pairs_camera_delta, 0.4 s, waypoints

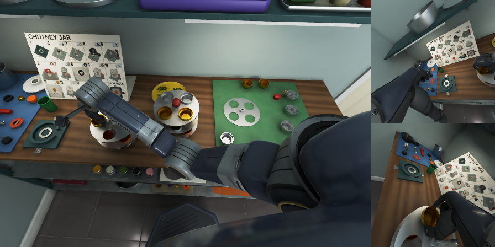R -342 -16 641, -1 54 84, -79 -52 33, 32, tips 15 14 124, 15 78 125, 6 45 63, -10 42 56, -22 41 51. L -510 -32 332, 0 54 84, 38 78 -50, 96, tips 15 12 123, 21 -106 124, 4 -106 125, -13 -107 122, -28 -104 102. Base. Head -22 57. Camera 656, 0 -54 -84

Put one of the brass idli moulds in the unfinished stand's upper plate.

R: position x=+0 y=+2 z=+2 rotation rx=-0.1 ry=+0.3 rz=+0.5 grip=+4 thumb thumb_x=+0 thumb_y=-3 thumb_z=+0 index index_x=+0 index_y=+3 index_z=+0 middle middle_x=+0 middle_y=-1 middle_z=+1 ring ring_x=+0 ring_y=+0 ring_z=+0 little little_x=+0 little_y=+0 little_z=+0 | L: position x=+1 y=+0 z=+0 rotation rx=+0.0 ry=-0.1 rz=+0.0 | base forward=+0 left=+0 turn_left=+0.0
